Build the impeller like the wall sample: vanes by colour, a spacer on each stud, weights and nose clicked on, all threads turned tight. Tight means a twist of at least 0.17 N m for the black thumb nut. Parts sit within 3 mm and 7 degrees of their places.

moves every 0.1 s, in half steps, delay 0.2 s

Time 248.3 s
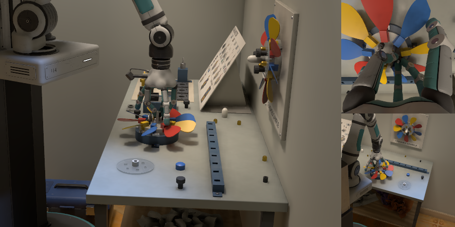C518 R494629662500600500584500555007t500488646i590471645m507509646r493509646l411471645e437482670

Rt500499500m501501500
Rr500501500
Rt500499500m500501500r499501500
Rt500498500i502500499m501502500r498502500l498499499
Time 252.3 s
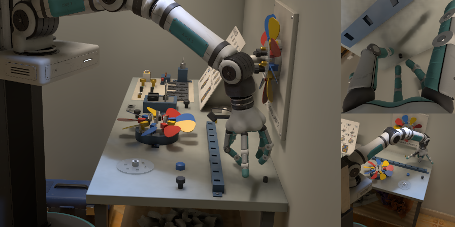C518 R558635577523597502597477505040t500471646i613464630m516522646r484522647l387464629e464535628

R499510502
hold
hold
hold
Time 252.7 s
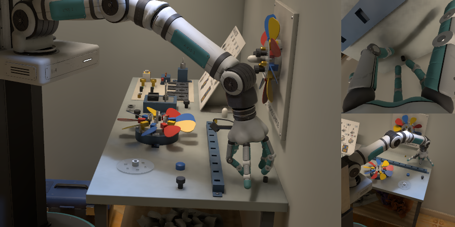C518 R559639577524597501597476505040t500471646i613464630m516522646r484522647l387464629e465538628

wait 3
R499498502
hold
hold
Rt500504501
Rt500505500
Rt500505500
Rt500505500
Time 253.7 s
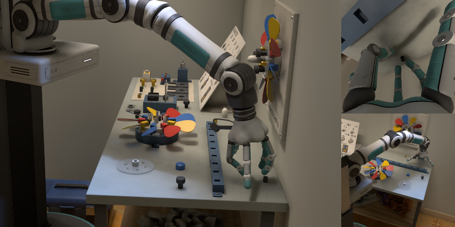C518 R559639577524597501597476505039t500474647i613464630m516522646r484522647l387464629e465538628

Rt500505500
Rt500505500
Rt500505500
Rt500506499
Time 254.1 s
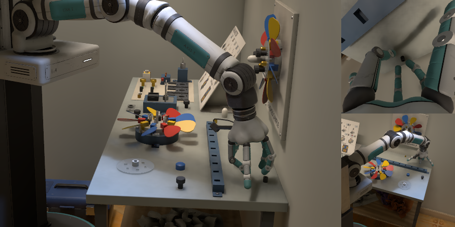C518 R559639577524597501597476505034t500480647i613464630m516522646r484522647l387464629e465538628

Rt500507498
Rt500508497
Rt500507497
Rt500507497
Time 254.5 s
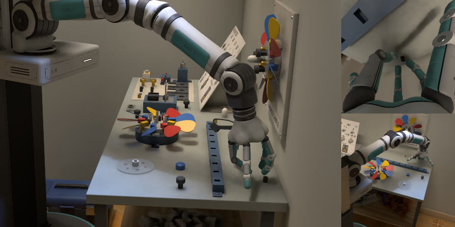C518 R559639577524597501597476505029t500488645i613464630m516522646r484522647l387464629e465538628

R497498500t500506497
R499502502t500506497
R502506501t500506497
R504514501t500506497
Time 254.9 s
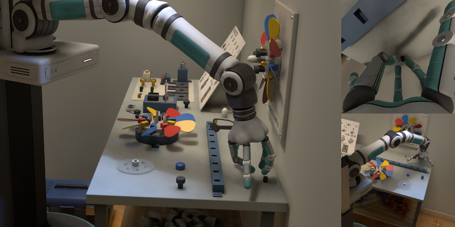C518 R559639577524597501597476505023t500496642i613464630m516522646r484522647l387464629e465539628

R509520502t500506497
R510520500t500506497
R507518500
R504510501
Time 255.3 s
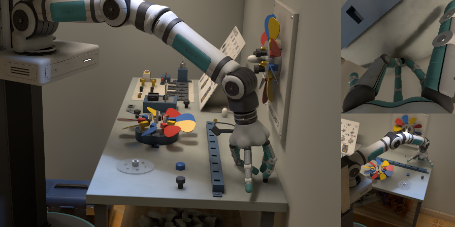C518 R561643577524597501597476505024t500504638i613464630m516522646r484522647l387464629e466544628

R502504501
R500500500
hold
hold
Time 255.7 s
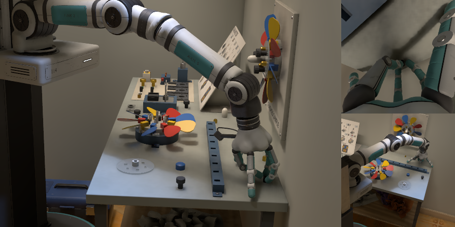C518 R562645577524597501597476505026t500507636i613464630m516522646r484522647l387464629e467547628

hold
Rm498498500r502498500
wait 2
Rm499498500r501498500
Rm499498500r501498500
Rm499498500r501498500
Rm498498500r501498500
Rm498498500r502498500
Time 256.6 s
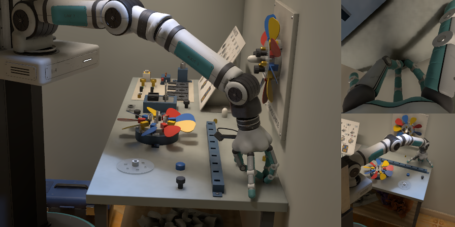C518 R562645577524597501597476505020t500507636i613464630m514519646r486519647l387464629e467547628

Rm498498500r502498500
Rm498498500r502498500
Rm498498500r502498500
Rt500500499
Rm498498500r503498499
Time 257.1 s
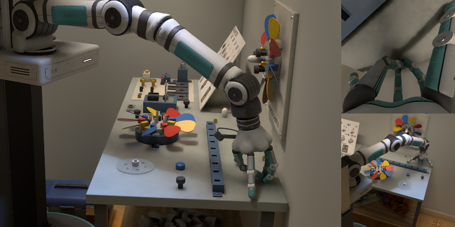C518 R562645577524597501597476505017t500507636i613464630m513517647r487517647l387464629e467547628

R494496501m497499500r504498499
R493490500r505498499
R490482500
R487474500
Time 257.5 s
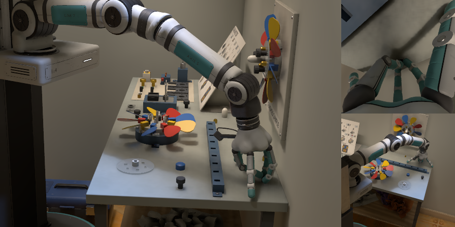C518 R562644577524597501597476505016t500507635i613464630m513516648r488515648l387464629e467546628

R484472501
R486472499500498500500
R488478499500492500500
R488484499500482500500
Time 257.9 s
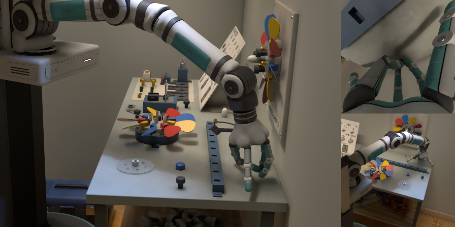C518 R559639577524597501597476506015t500507635i613464630m513516648r488515648l387464629e465539628

R483492500500464503500
R477496498499446504500
R474498495499436502500
R472498497500434500500
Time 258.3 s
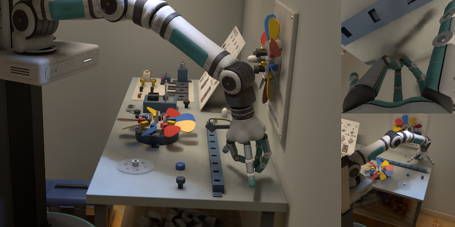C518 R556637577521598507593478530015t500507635i613464630m513516648r488515648l387464629e464539626

R474498498503436500500
R475500497504440498500
R481508499502456497500
R487516500501472498500
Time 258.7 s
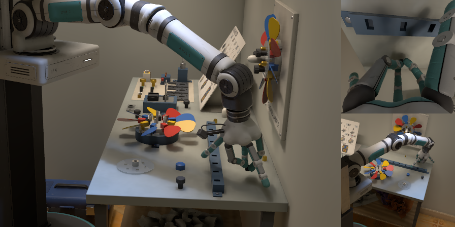C518 R551638576516597517569477569015t500507635i613464630m513516648r488515648l387464629e463543623

R492524501500486500500
R494530501
R497524500
R499516502
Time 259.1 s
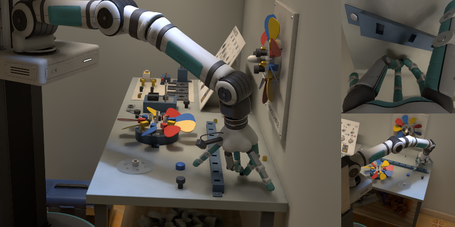C518 R549643576514597520559476577015t500507635i613464630m513516648r488515648l387464629e463548622

hold
hold
R497500500
hold
Rt500501500m502502500r498502500
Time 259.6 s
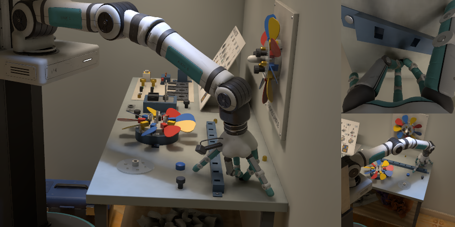C518 R549645576514597519559476577015t500507635i613464630m513516648r489515648l387464629e463550622

hold
Rm501502500
Rm501503500r499502500
Rm501503500r499503500
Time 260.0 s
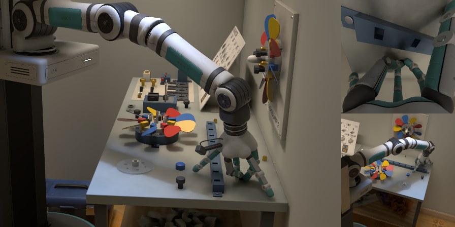C518 R549645576514597520559476577019t500508635i613464630m515518648r487516647l387464629e463550622

Rm502503500
Rr499502500
Rm501502500r499502500
Rm501502500r499502500
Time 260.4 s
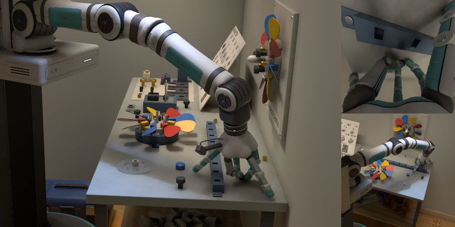C518 R549645576514597519559476577025t500508635i613464630m517522648r485520647l387464629e463550622

Rr499502499
Rr499502499
Rt500499500m500501499r498502499
Rr498502500
hold
R497494500
R497488500
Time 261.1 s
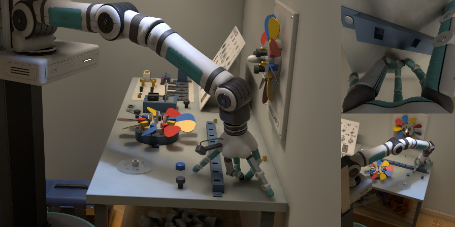C518 R549645576514597519559476577027t500507635i613464630m517523647r483522646l387464629e463550622

R497480500
R499476502
R499476502
R497482500
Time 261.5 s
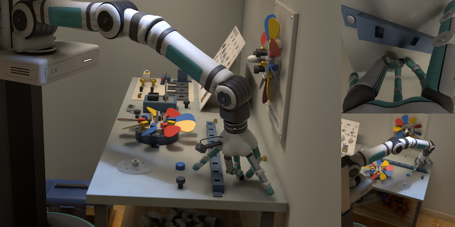C518 R549643576514597519559476577027t500507635i613464630m517523647r483522646l387464629e463547622

R497488500
hold
hold
hold
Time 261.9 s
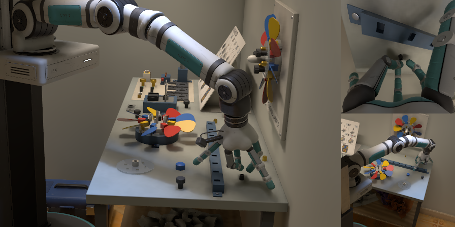C518 R549640576514597519559476577027t500507635i613464630m517523647r483522646l387464629e463546622

R501486506496498502500t500472511m496495500r503496500
R504476511491494506500t500466511m498498499r501499500
R510478517484490511500t500470508m501501500r499502500
R513492520480488513500
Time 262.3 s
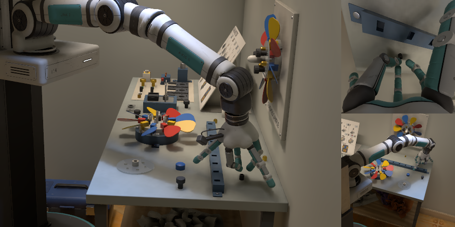C518 R550637577512598517558479579028t500485645i613464630m515521647r485521646l387464629e464544624

R513498517483490513500
R506498512488494509500
R502498507
R499496502497498500500
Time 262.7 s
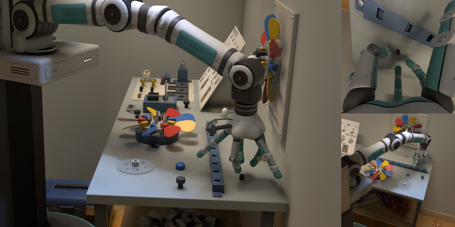C518 R552637580503600506553494585042t500471647i613464630m517523647r483524646l387464629e467545629

hold
R497498500500500500500
hold
hold
